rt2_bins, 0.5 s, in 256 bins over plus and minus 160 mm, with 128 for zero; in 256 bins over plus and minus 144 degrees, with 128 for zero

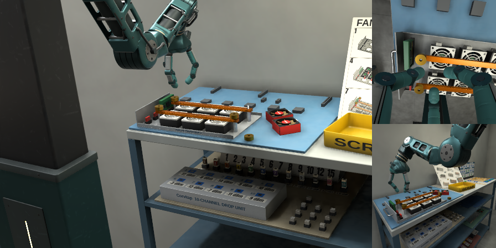R 532 101 1004, 0 0 -100, -38 -92 0, 37, tips 0 -27 152, 23 14 152, -23 13 152. Base. Camera -742 -813 1444, 76 54 -35, 54 -83 -11

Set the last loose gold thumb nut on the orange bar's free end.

0 111 82 131 120 117 165 191 128 128 128 128 128 128 128 128 128 128 128 128
